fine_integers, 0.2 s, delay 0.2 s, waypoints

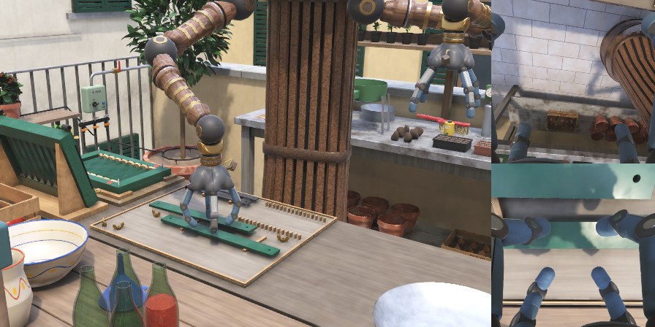R 733 -58 64, 0 0 -100, 85 52 0, 82, tips 0 -51 179, 51 0 179, 0 51 179, -51 0 179. L 396 550 404, 0 0 -100, 63 -77 0, 195, tips 0 110 179, 110 0 179, 0 -110 179, -110 0 179. Base. Camera 2086 582 728, -89 -35 -31, -37 93 1
73295,-5761,6384,-15375,-27396,54,8162,0,-5055,17874,5058,12,17873,19,5067,17887,-5103,13,17857,39556,55048,40351,-29553,-10572,40,19540,0,10972,17885,10978,2,17881,0,-10974,17883,-10984,1,17878,0,0,0

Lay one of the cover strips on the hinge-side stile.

72850,-5722,3784,-15386,-27420,78,8157,0,-5050,17870,5024,19,17865,37,4992,17857,-5039,-23,17833,39558,55043,40349,-29664,-10464,59,19540,0,10972,17885,10978,2,17881,0,-10974,17883,-10984,1,17878,-21,-7,0
